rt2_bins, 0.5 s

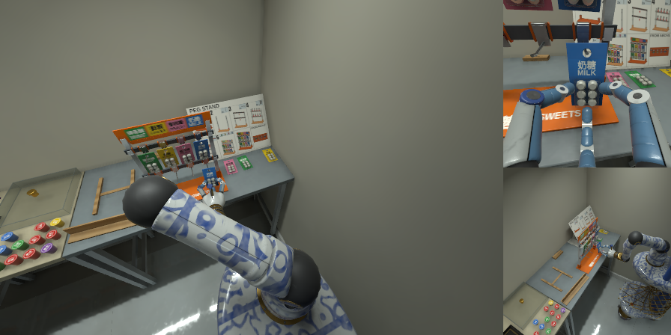R 532 104 81, 97 -12 -21, -21 -85 -48, 43, tips 0 -30 146, 26 14 146, -26 15 146. Base. Head -22 48. Camera 13 122 739, 62 -25 -74, -38 -93 0

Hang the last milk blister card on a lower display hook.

0 143 125 125 126 114 145 204 128 128 128 128 128 128 128 128 128 128 128 128 128 128
